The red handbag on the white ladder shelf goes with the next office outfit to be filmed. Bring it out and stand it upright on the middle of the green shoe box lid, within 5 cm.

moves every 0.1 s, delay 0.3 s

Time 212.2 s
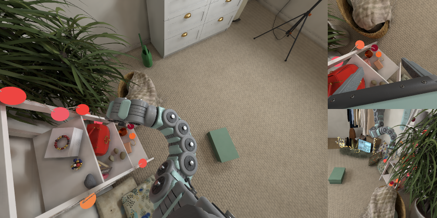C568 R444684301493599509599508491110e502620285

hold
B500498496
B500494486
B499488472
B499481458
B499476446
B498472437
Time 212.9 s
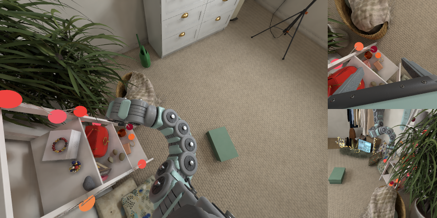C568 R443684300492599509599508491110e501620285

B497470431
B497468428
B498468428
B498470430
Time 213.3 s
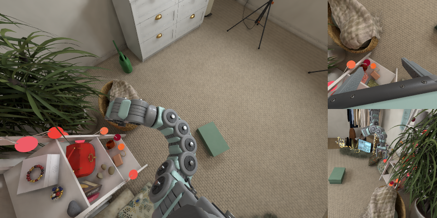C568 R443684301492599509599508491110e498620284

B498472435
B498475443
B498480454
B499486467
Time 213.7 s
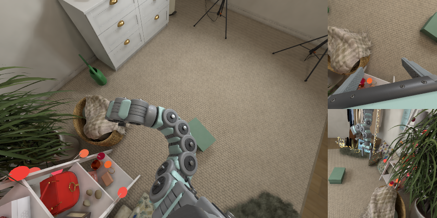C568 R444684301492599509599508491110e498620284

B500491480
hold
hold
hold
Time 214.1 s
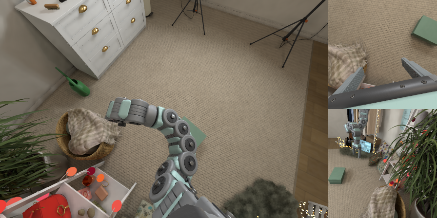C568 R444684301492599509599508491110e501620285

hold
hold
R500502494499501499460
R499503486498503499460
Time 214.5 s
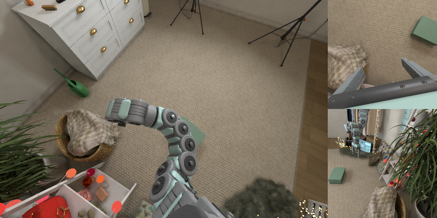C568 R443684300492599509599508491110e502620285

R498506474495507498460
R497510463493510496500
R496512453491513494500
R494512447489514494460
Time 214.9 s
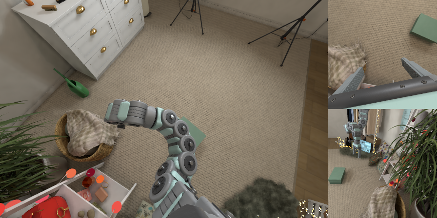C568 R443685296494600508599507488110e501621285

R493511447489515494460
R492510449489515495460
R490508450489515495460
R489507453489515494467
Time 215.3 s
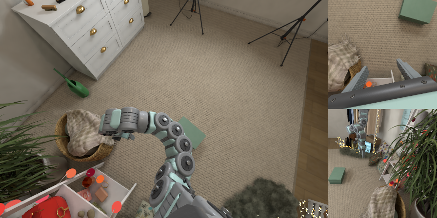C568 R441690276502600494595497468078e495623282

R487505455489515494500
R486504458489515494500
R486503460489515495500
R484502462489515495500e484512492
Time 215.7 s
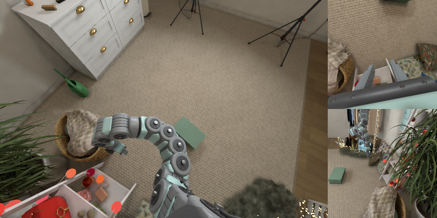C568 R437694255507597478585483450042e486627278

R483501464489515494500e484508493
R482500466490515494500e487508493
R481499468490515495500e488509493
R481498469489515495500e489506494
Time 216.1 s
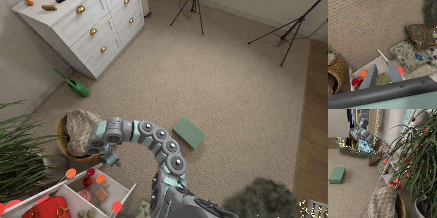C568 R430695238508592461569467436031e478632275

R479497472489515495500e489506494
R478496474490515495500e492508494
R478496475490515495500e492511493
R477495476490515495500
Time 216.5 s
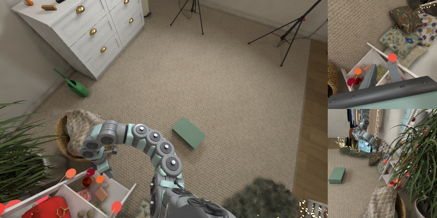C568 R422694225506584446551451429031e472635272

R476494478489516495500
R476494479489516495500
R476494481490515495500
R475493481490515495500
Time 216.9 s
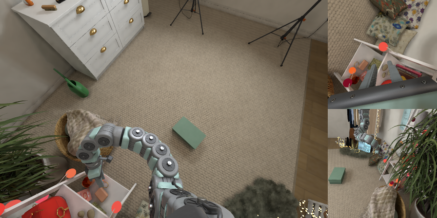C568 R412692214499574433530436429031e468639268

R474492483490515495500
R475493484490515495500
R474493485489516495500e500508493
R474492486489516495500e501510492
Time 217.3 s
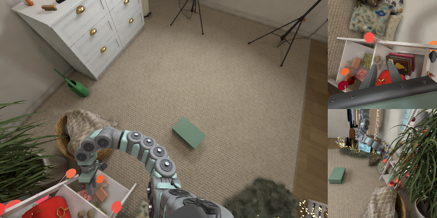C568 R402690206489564424509424435031e465645265

R475492487490516495500
R473492487490516495500
R474493487490515495500
R474493489490516495500
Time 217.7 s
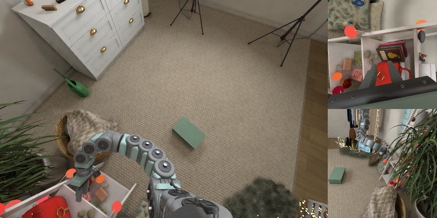C568 R391687199476553418489415449031e463649261

R476493489490516495500
R476493490490516495500
R476494489489515495500
R475494489489516495500
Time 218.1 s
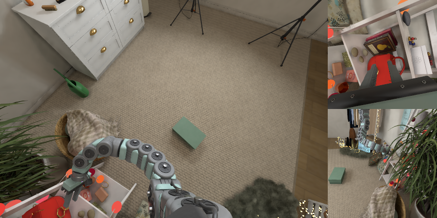C568 R379683194462543418471410466031e463653257

R476494490490516495500
R478495490490516495500e504505488
R477495490490516496500
R478496490490516495500
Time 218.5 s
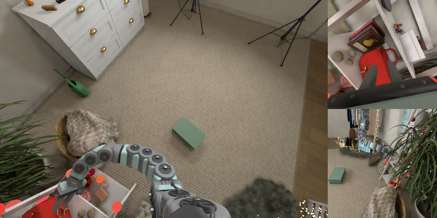C568 R368681189446534423457410491031e463658249

R479497490490516495500
R481499490490516495500
R484500491491514495500
R486500492492512496500
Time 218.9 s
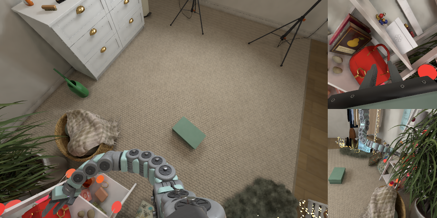C568 R359679185433528431451414512031e464659245

R489499495495509498500
R493499496498505499500
R497499498499502500500
hold
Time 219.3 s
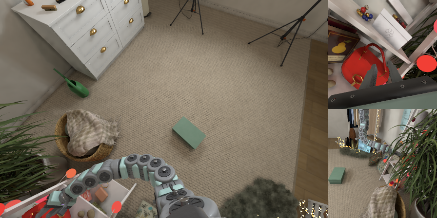C568 R353680181423525441449420532031e463661239

hold
R497501497501501500500
R492503494
R484505487500502500500
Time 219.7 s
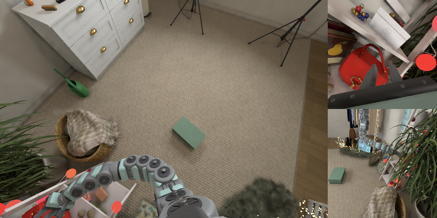C568 R352679180422524443450421535031e463661238

R478506483499503500500
R475507481500503500500
R476510484
R476508485
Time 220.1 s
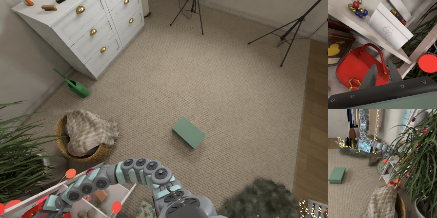C568 R347681177421524444451421536031e460661234

R476508485
R477507485
R479507486
R484506489
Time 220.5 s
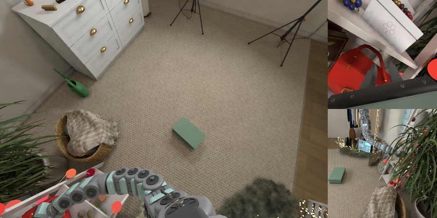C568 R336684170420524446451421537031e451662223

R489504493
R495504497
hold
hold
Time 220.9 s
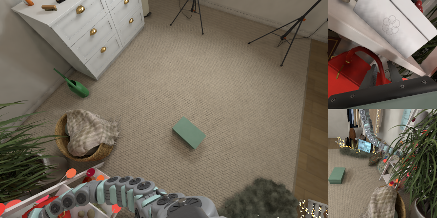C568 R328686164420524446451421537031e442661214

R500499500500500500468
hold
hold
hold
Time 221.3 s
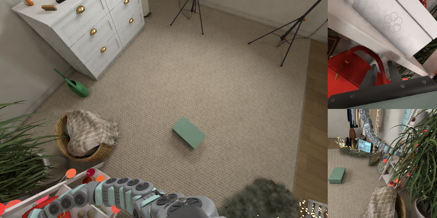C568 R327687163420525446451421537031e441660213

hold
hold
R499499501
R500497501
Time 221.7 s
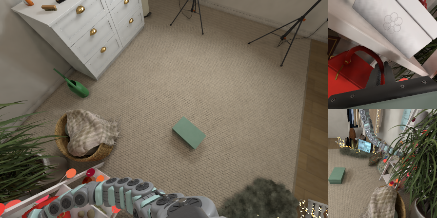C568 R328687163420525446451421537011e441660213

R500494501
R500492500
R500492500
hold
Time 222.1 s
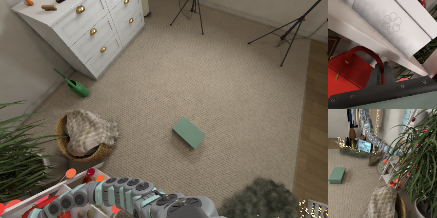C568 R328687164420525446451421537011e441660213

R500497501
hold
hold
hold
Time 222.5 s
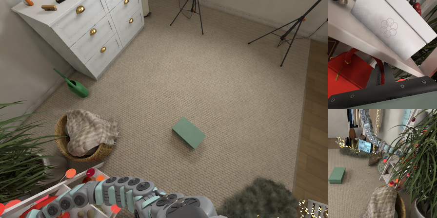C568 R328685164420525446451421537011e441659214

hold
R499499500
hold
R499499499
hold
R499499500
hold
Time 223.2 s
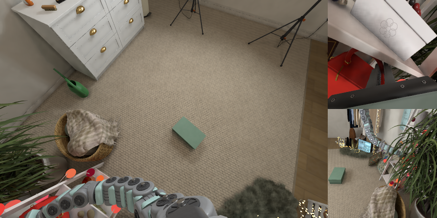C568 R328685164420525446451421537011e441659214

R501499502
R505498505
R511498510
R519498517e519504522
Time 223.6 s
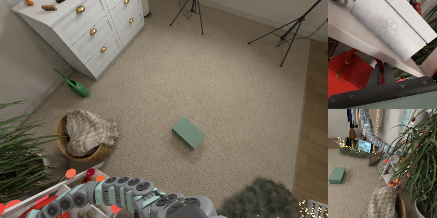C568 R328685164420525446451421537011e441659214

R524496522e524504528
R526493523499500501500e526503530
R528491526e529501533
R532485528e531496538
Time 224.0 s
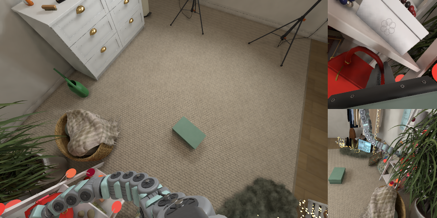C568 R334684169420525446451421537011e446661219

R536487534500501501500e536493542
R539491537500504501500
R539495537499507501500
R537500534499507500500e540489531
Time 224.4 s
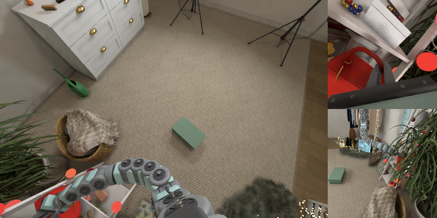C568 R347680181419525447451421537011e458660234

R536502531499507500500e545503517
R537503533499509501500e555520502
R540501535499511502500e560523493
R542503537499512501500e560516491
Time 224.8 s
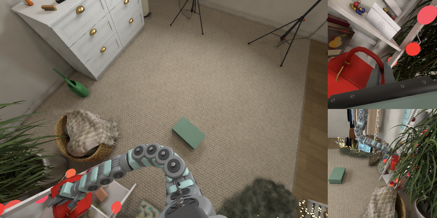C568 R364680196415526454454421541011e474654251

R542505538499512501500
R542507538500512501500
R542508537500513501500
R543510537499514501500
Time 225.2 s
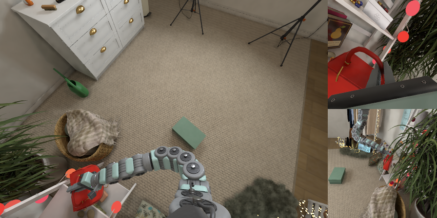C568 R381681211408525469462421548011e499662248

R543509537499514501500
R544511536500515500500
R544511536500515501500
R545513536499515501500
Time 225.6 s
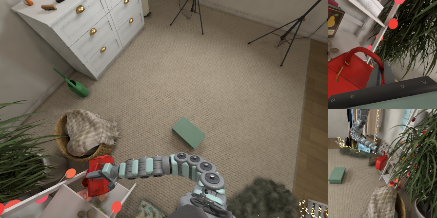C568 R400685226404524486472421555011e523664241

R546514537500516500500
R546513536500517500500
R547514533500517500500
R547514534499517501500
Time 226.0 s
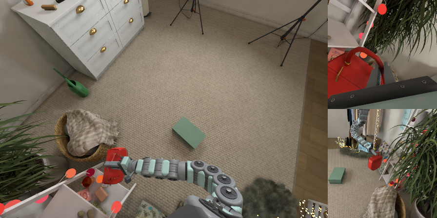C568 R419690240403524507485421559011e542663232

R548515534499517500500
R548514533500518500500
R550515531500518500500
R551516531500518501500
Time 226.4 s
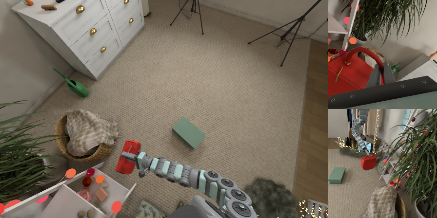C568 R439696254407524529499421561011e556660220

R551516532500519500500
R550515530500519500500
R551516528499519501500e502504472
R553517529499519501500e499506475
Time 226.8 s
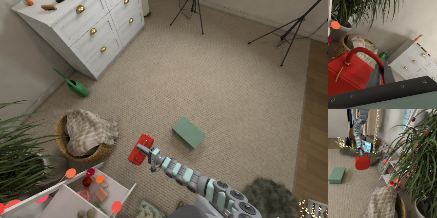C568 R460703267417524551514421559011e564659210

R553517528499519500500e497506478
R553516527500520500500e495507480
R554517526500520500500
R554517525499520500500
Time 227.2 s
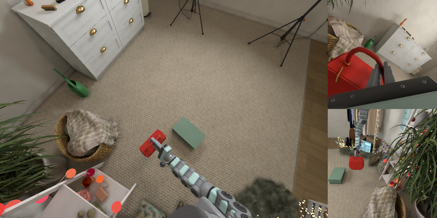C568 R481710279433523571529421554011e566661200

R555517524499520500500
R555517523499521500500
R555517522500521500500
R555517521500520501500
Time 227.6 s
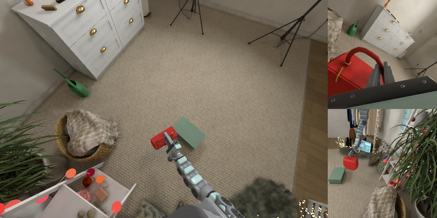C568 R503717289455524586542421544011e564664194

R556517520499520501500
R556516520499521500500
R556518518499521500500
R556517518500521501500
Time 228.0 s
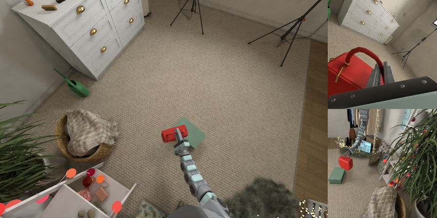C568 R526725299480523595553421530011e559669192

R556517517499521501500
R554517515499520501500
R551516513499519501500
R545514512499517500500
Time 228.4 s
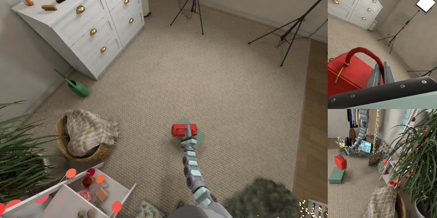C568 R550732307508523597560421514011e552675195

R536510509499514500500
R525507505500510501500
R515504503500506501500
R507502501
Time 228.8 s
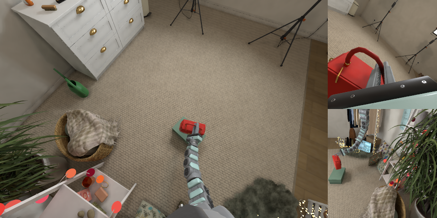C568 R570738312532524592561421499011e545681204

R503500500
hold
hold
hold
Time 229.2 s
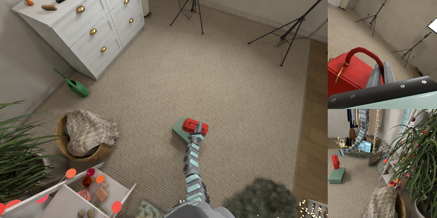C568 R575740314539524589561421495011e542682209

hold
R500499501
R500499502
hold
hold
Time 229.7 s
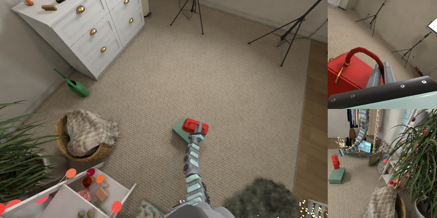C568 R575740313539524589561421495011e542682209

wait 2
R500501500
R500506500e500508499
R500514501e500516499
R500520501e500521500
